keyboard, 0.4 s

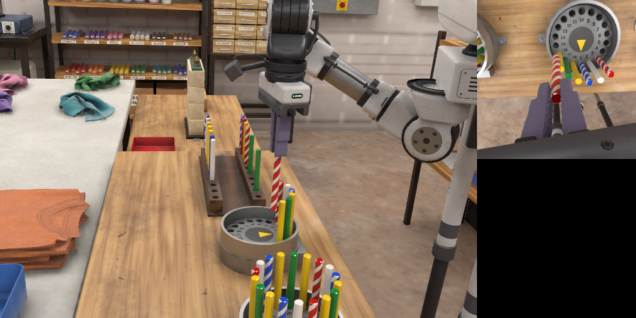R 82 304 822, 0 100 1, -30 -1 95, 10. Base. Camera 555, 2 37 93, 100 -4 0

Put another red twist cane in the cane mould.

> a1 f61 s1 x10
